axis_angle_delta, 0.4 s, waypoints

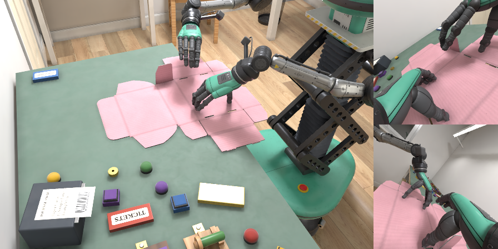R 521 -83 878, 21 51 -84, 31 78 55, 96, tips 15 -9 124, 21 104 125, 4 105 125, -12 104 122, -28 102 103. L 511 51 818, 0 -22 -98, -96 26 -6, 89, tips 16 6 124, 21 -96 126, 4 -100 125, -12 -99 122, -28 -99 105. Base. Camera 886 799 1482, -26 -69 -68, -93 36 0

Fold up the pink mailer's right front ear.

right position: -7.2 -6.0 -0.1; rotation: 0.81 -0.29 0.51 7.4; thumb: 0.0 0.0 0.0; index: 0.0 -0.1 0.1; middle: 0.0 -0.2 0.0; ring: 0.0 -0.1 0.0; little: 0.0 0.0 0.0
left position: -0.3 0.0 -1.4; rotation: 0.05 0.97 -0.25 0.4; gripper: 7.4; thumb: 0.0 -0.5 0.1; index: 0.0 0.1 0.0; middle: 0.1 0.2 0.1; ring: 0.0 0.0 0.0; little: 0.0 0.0 0.0
base: 0.0 0.0 0.0
